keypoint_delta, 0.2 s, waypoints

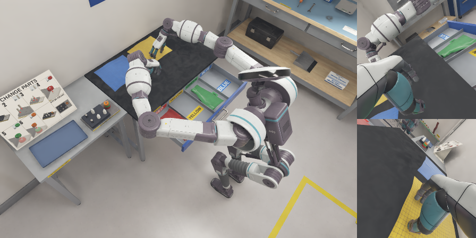R -82 1316 1451, -12 99 10, -66 -1 -75, 61, tips 21 17 153, 30 99 155, 6 99 154. L -94 1222 1129, 0 100 1, -66 1 -75, 57, tips 22 -19 153, 30 -97 155, 6 -97 155. Base. Camera 2158, 6 84 54, 100 -7 0

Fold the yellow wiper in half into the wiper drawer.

R500505501503501501497499494t500499500i500501500m500500500 L500500500497500497503500503t500500500i500500500m500500500 B500500500
